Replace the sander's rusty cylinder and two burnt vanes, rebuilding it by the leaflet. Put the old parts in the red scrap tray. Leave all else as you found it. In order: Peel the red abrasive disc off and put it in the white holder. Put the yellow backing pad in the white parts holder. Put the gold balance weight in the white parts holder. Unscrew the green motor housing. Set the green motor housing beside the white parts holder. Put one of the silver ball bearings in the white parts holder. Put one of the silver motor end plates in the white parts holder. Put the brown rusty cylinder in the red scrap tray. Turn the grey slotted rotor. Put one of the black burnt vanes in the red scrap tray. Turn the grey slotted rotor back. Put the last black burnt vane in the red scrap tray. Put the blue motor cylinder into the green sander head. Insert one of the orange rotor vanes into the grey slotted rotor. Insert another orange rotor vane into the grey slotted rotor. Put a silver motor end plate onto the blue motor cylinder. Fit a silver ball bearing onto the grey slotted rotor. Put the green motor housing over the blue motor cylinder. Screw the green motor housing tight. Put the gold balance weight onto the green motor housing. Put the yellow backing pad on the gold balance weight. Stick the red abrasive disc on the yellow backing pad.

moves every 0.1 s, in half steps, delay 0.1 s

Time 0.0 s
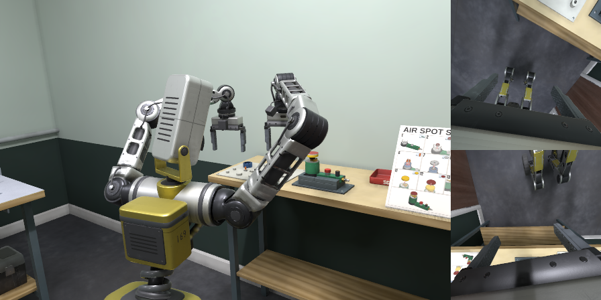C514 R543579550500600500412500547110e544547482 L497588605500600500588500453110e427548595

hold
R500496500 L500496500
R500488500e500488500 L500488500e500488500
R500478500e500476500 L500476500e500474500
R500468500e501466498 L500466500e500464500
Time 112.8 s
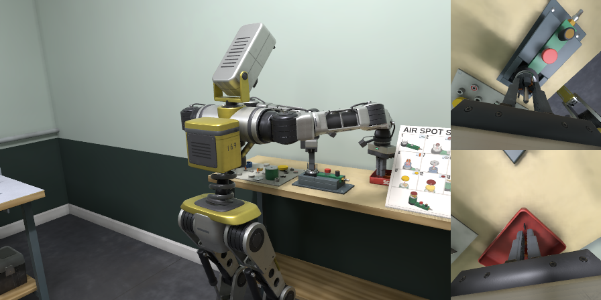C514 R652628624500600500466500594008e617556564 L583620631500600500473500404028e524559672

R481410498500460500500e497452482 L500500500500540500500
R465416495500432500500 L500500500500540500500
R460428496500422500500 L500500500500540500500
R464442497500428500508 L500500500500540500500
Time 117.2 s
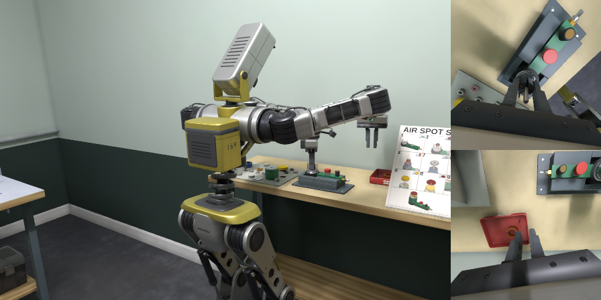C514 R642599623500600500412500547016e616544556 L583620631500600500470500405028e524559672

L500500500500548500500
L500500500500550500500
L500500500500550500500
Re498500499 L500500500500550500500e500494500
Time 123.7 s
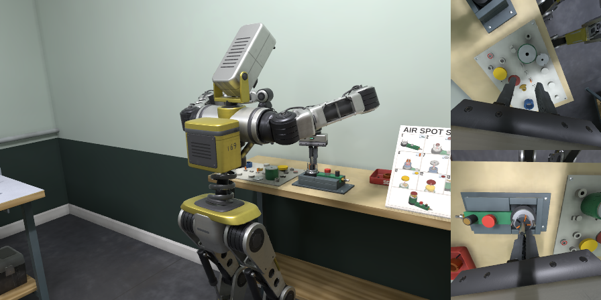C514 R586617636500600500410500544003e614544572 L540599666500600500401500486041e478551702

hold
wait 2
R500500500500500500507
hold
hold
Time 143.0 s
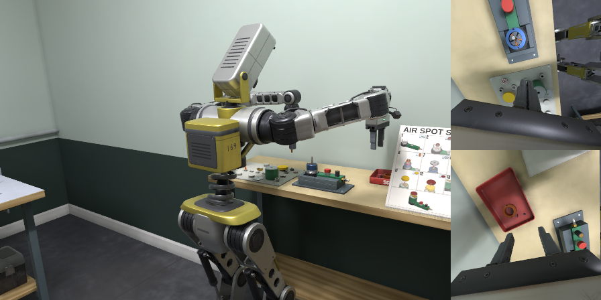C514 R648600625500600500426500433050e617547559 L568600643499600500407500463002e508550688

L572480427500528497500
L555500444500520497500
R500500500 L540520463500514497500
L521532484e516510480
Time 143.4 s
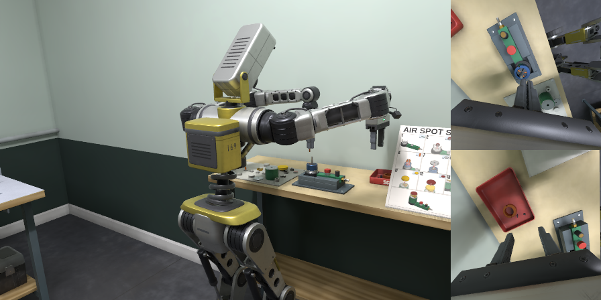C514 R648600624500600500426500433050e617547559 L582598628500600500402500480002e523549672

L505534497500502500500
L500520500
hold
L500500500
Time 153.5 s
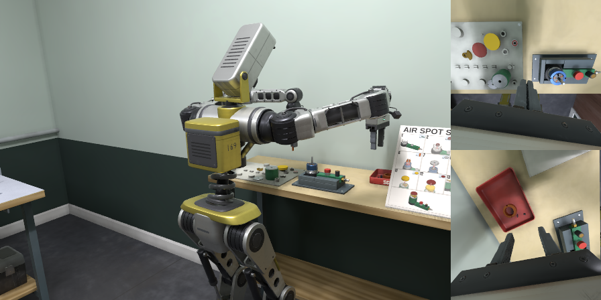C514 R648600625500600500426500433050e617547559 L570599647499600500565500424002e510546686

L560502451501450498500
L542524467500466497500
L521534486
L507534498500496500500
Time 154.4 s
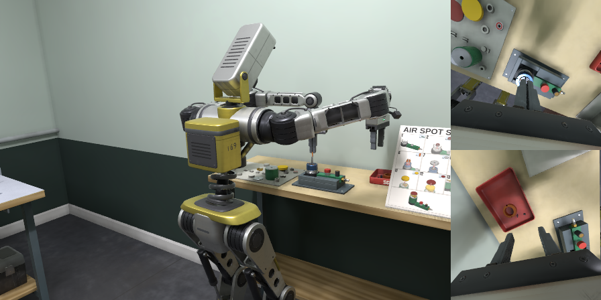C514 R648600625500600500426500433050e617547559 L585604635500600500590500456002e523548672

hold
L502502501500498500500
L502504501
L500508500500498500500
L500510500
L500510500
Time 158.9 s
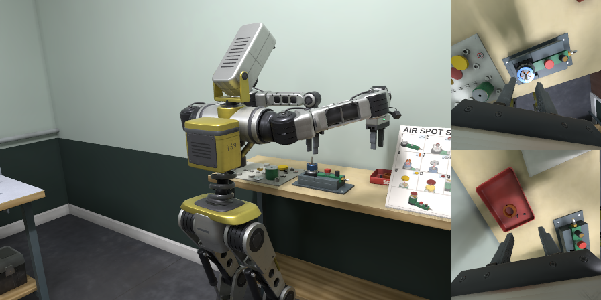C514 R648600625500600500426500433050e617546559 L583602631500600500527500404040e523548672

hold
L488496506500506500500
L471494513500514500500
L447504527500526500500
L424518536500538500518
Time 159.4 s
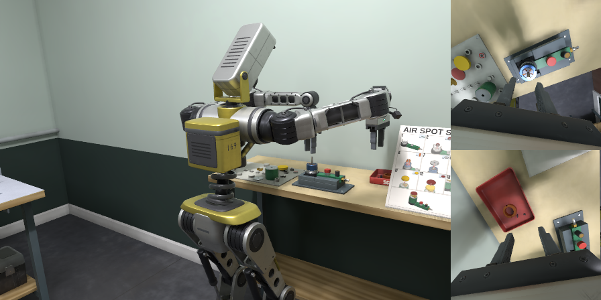C514 R648600624500600500426500433050e617546559 L580602632500600500522500402040e521548674

L411526543499544502500
L404528546499548502500e425514568
L398530546502550501500e420512561
L398530546502550501500e413516556
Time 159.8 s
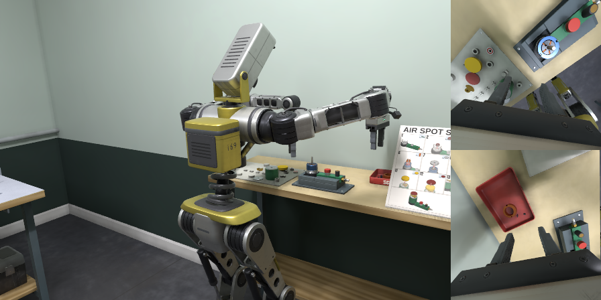C514 R648600625500600500426500433050e617547559 L561607641501600499490500401058e507551689

L400530547499552502500e406514550
L401530546499550502500e402516542
L410534541500544503500
L427544533502536501500
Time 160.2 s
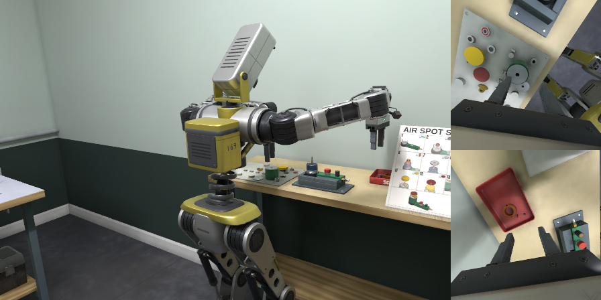C514 R648600625500600500426500433050e617547559 L539613651501600499453500412058e486554700

L456558519502522501500
L484568507
L497558503499502502500
L499538502
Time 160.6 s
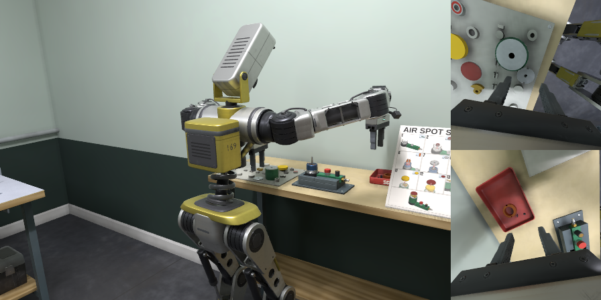C514 R648600625500600500426500433050e617547559 L528626656500600500438500422058e475562703

L500520500
hold
hold
hold
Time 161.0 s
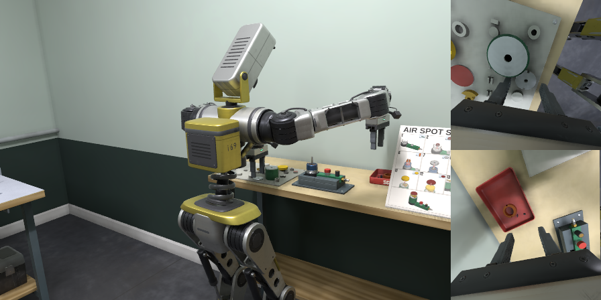C514 R648600625500600500426500433050e617547559 L528631656500600500437499422058e475565703

hold
L500508500
L500516500
L500520500500502500500
L501516498
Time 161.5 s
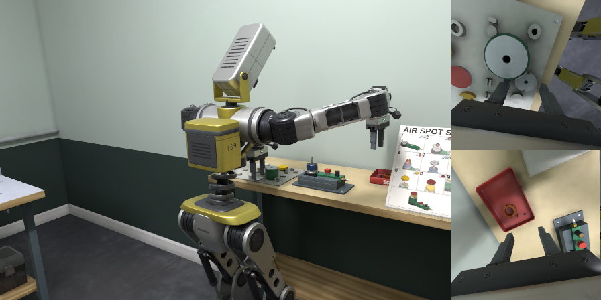C514 R648600625500600500426500433050e617547559 L528633656500600500437499422058e475566703

L501510498
hold
hold
L499498502500500500477
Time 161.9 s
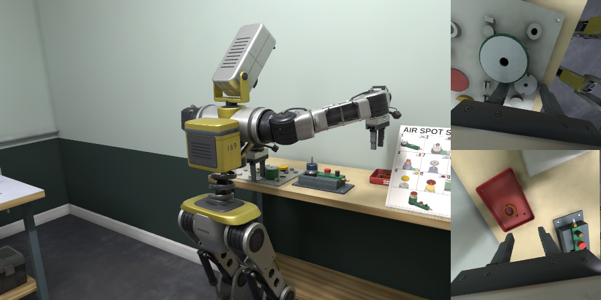C514 R648600625500600500426500433050e617547559 L529635656500600500437500423058e475567703

hold
L500500500
hold
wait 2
L500480500
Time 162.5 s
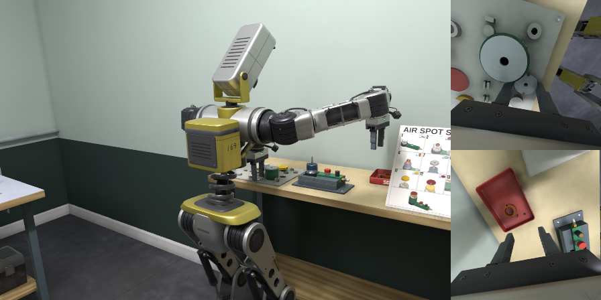C514 R648600625500600500426500433050e617547559 L528635656500600500437500423044e475567703

L500456500
L500434500
Re500500500 L504422498e504452501
L529426487
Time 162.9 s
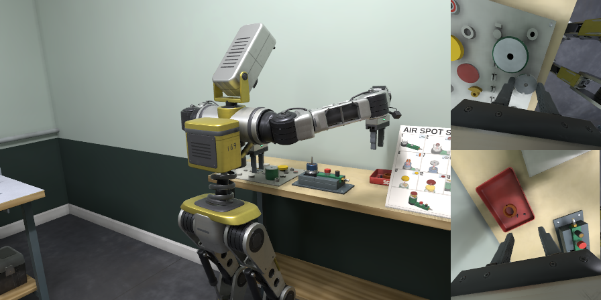C514 R648600625500600500426500433050e617547559 L529624656500600500437500423044e474563703

L555440473
L583456462
L603464452
L610468450501502498500
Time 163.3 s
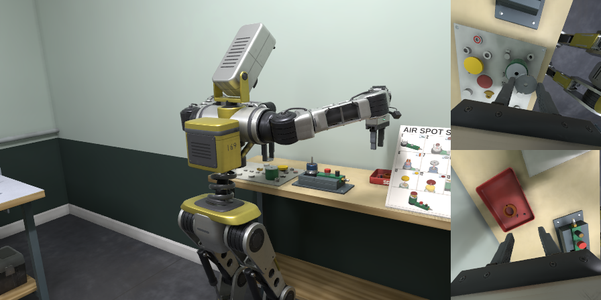C514 R648600625500600500426500433050e617547559 L543612649499600500437499423044e487555700

L610468450
L608468449e591480432
L608470449e585480424
L599476454e569488427
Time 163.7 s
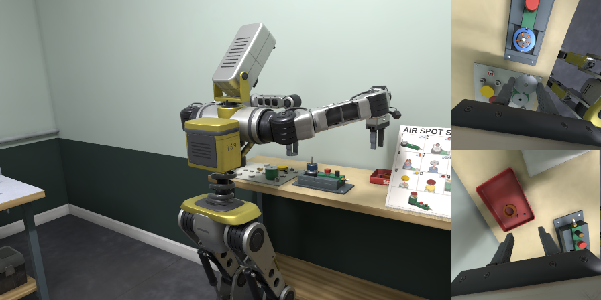C514 R648600625500600500426500433050e617547559 L567604638499600500436499423044e510551687

L581486463e557496433
L553508479e535506457
L526524490e515510481
L508520499
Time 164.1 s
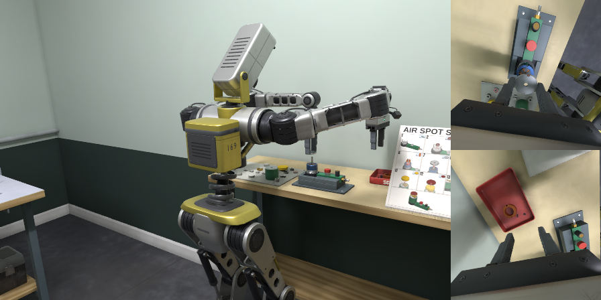C514 R648600624500600500426500433050e617547559 L582603631499600500436500423044e523550672

L502508501
hold
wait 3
L502502501500502500500
L502504501
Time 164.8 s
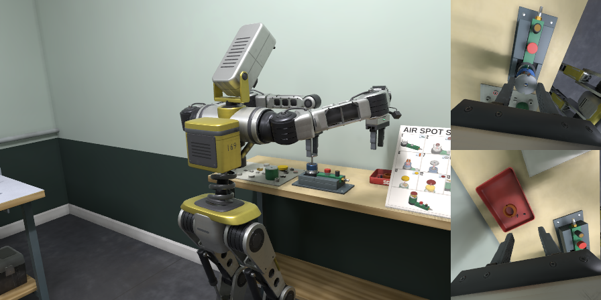C514 R648600625500600500426500433050e617547559 L583605631500600500436500423044e524551672

L500508500
L500510500
L500510500
L500508500
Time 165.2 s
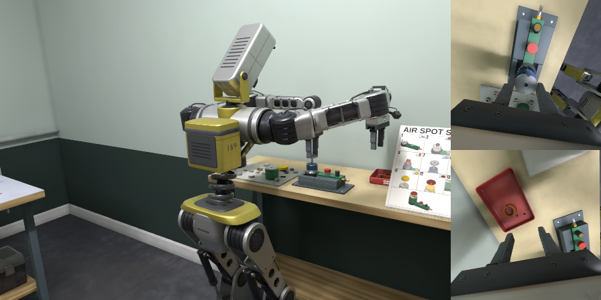C514 R648600625500600500426500433050e617547559 L583607631500600500435500424044e524552672

L500510500
L500510500
L500510500
L500510500
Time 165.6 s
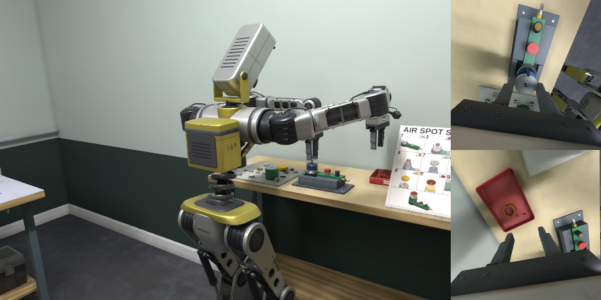C514 R648600625500600500426500433050e617547559 L583609631500600500435500424044e524553672

L500510500
L500510500
L500510500
L500510500
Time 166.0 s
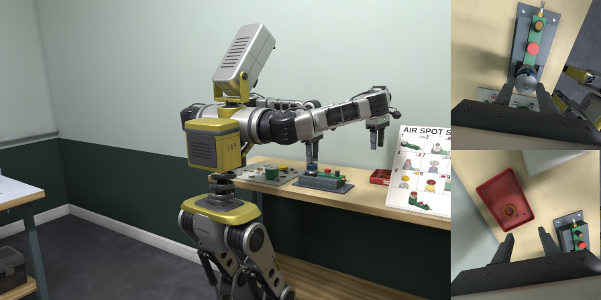C514 R648600625500600500426500433050e617547559 L583611631500600500435500424044e524554672

L500510500
L500510500
L500510500
L500508500
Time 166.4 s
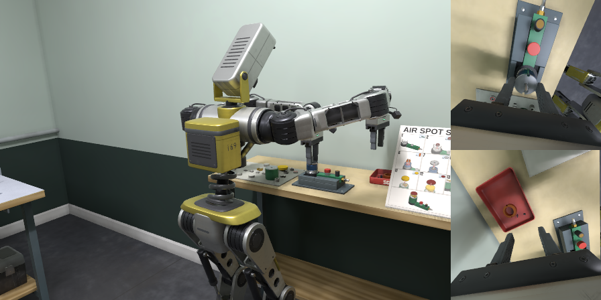C514 R648600625500600500426500433050e617547559 L583614631500600500435500424044e524556672

hold
hold
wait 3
L500500500500500500514
hold
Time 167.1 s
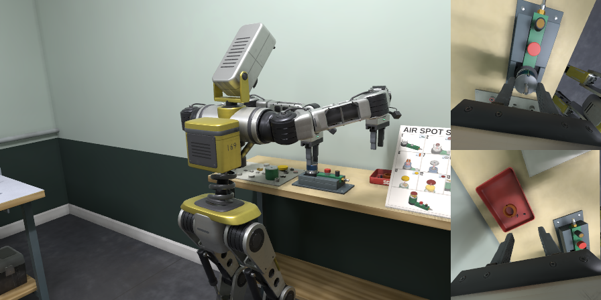C514 R648600625500600500426500433050e617547559 L583614631500600500435500424044e524556672

hold
hold
L500490500
L500474500
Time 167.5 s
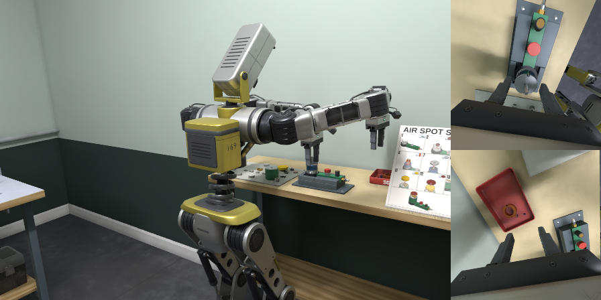C514 R648600625500600500426500433050e617547559 L583614631500600500435500424058e524556672

L499450502500498500500
L499424504500494500500
L495438525500474500500
L486484558500440500500e472484534
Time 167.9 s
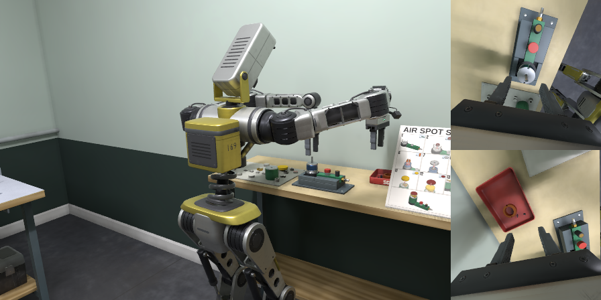C514 R648600624500600500426500433050e617547559 L583601632500600500439500421058e523551672

L479522580500418500500e460498550
L478538588500410500500
L478542588500408500476
L477544589499408502500
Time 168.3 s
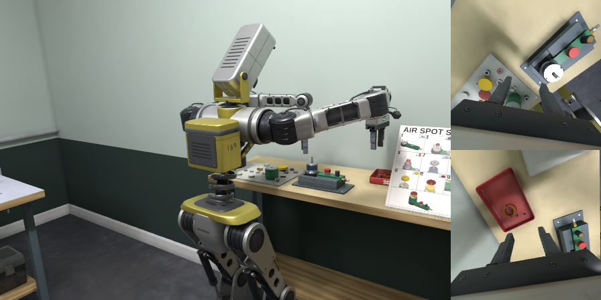C514 R648600625500600500426500433050e617547559 L578606650500600500497500400057e515550682

L478546585500412500500e460516537
L481548577500418500500
L486554558500438500500
L493568531500468500500
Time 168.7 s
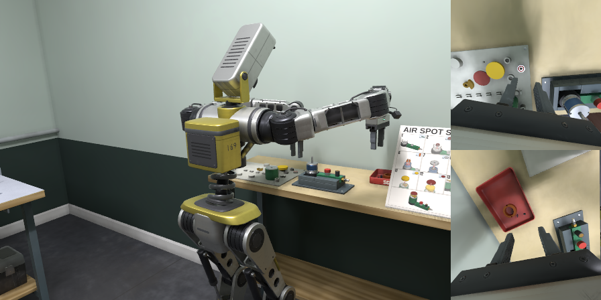C514 R648600625500600500426500433050e617547559 L574617668500600500558500419034e506555690

L497568510500490500500
L499552502
L500530500
hold
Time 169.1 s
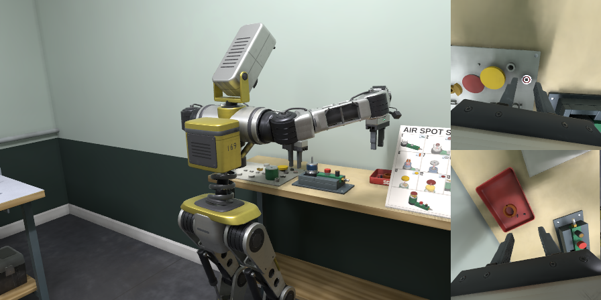C514 R648600625500600500426500433050e617547559 L573630670500600500565500424034e505562691

hold
hold
L500500500
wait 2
L501510498
L501520498
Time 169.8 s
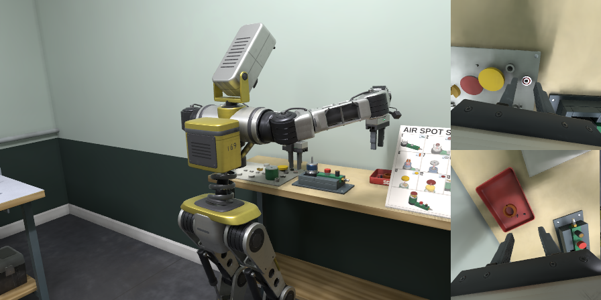C514 R648600625500600500426500433050e617547559 L573630670500600500565500424034e505563691

L501522498
L503518500
L501510498500498500500
hold
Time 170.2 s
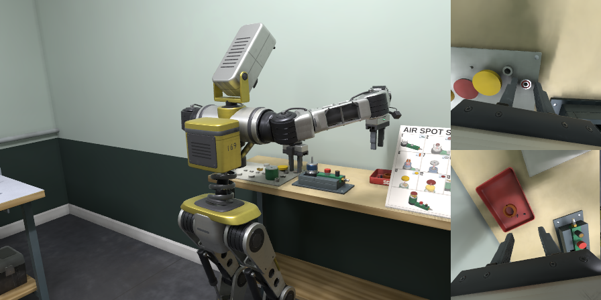C514 R648600625500600500426500433050e617547559 L573635670500600500565500424034e506565690

hold
L500500500500500500478
hold
hold
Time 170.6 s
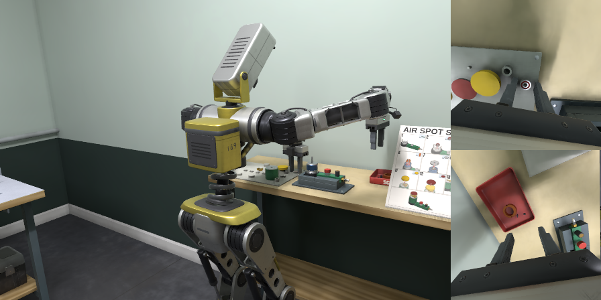C514 R648600625500600500426500433050e617547559 L573635670500600500566500424029e506566690

hold
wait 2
L500482500e499482502
L500462500
L499444502
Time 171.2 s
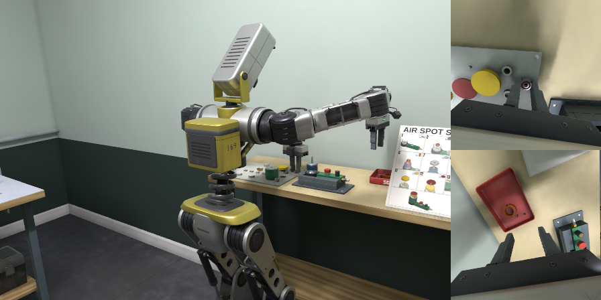C514 R648600625500600500426500433050e617546559 L573634670500600500566500424020e506564690

L501430498500498500500
L504426488500486500500
L507432469500470500500
L513448446502446501500e526466477
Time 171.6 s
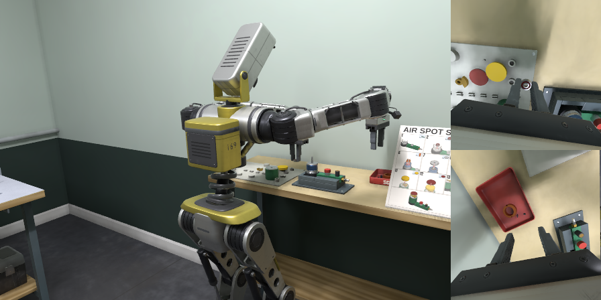C514 R648600625500600500426500433050e617546559 L574619669500600500569499428020e505557691

L518460427500424500500e536466468
L520466418500414500500
L520466415500412500500
L520468415500412500500
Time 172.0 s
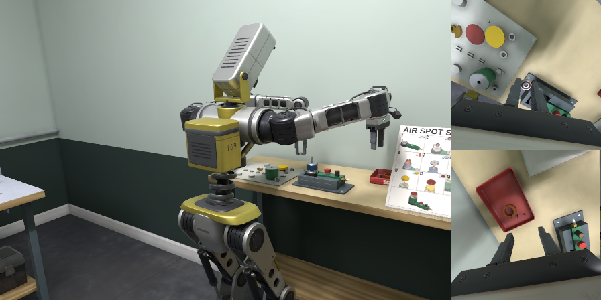C514 R648600624500600500426500433050e617547559 L577609654500600500596500472020e512550685

L520468418498414499500
L518476427498424499500e531476456
L515488440500436500500
L509508464500460500500
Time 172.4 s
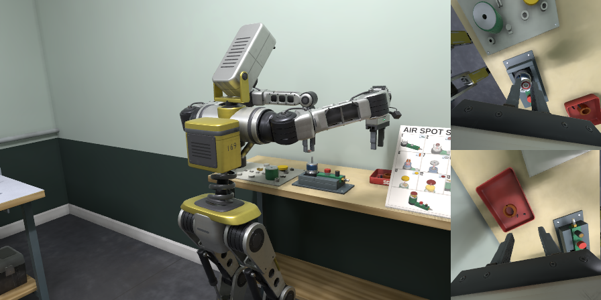C514 R648600625500600500426500433050e617547559 L582602636500600500594500534020e521545674

L504522485498484499500
L501518498498494499500
hold
hold
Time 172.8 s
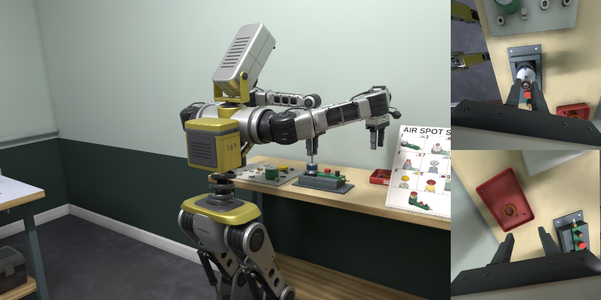C514 R648600625500600500426500433050e617547559 L583605631500600500585500552020e523546671

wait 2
L498500499
L498502499
L498504499
L498508499
